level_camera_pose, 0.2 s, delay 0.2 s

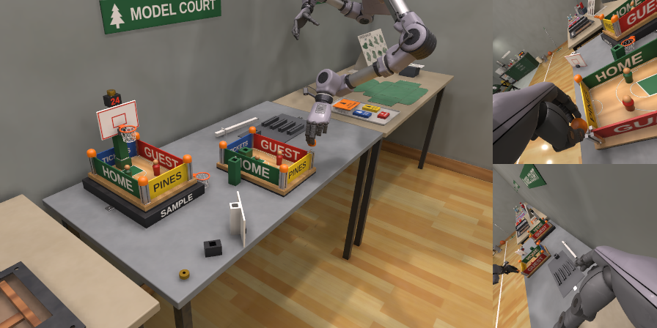R 318 344 2059, 33 48 -81, -90 43 -11, 96, tips 15 -12 123, 26 105 124, 5 106 125, -16 106 122, -40 102 103. L 250 605 1274, 0 100 0, 41 0 91, 18, tips 15 -31 124, 22 -63 125, 5 -65 125, -12 -43 56, -28 -40 51. Base. Camera 753, 0 49 87, 100 -1 0
R579586765533548419410543489096t500500500i500500500m500500500r500500500l500500500 L563651569500600500541500591018t500500500i500500500m500500500r500500500l500500500 B500500500

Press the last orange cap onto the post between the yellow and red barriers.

L562655568499600500541500591003t506462482i498521492m500520490
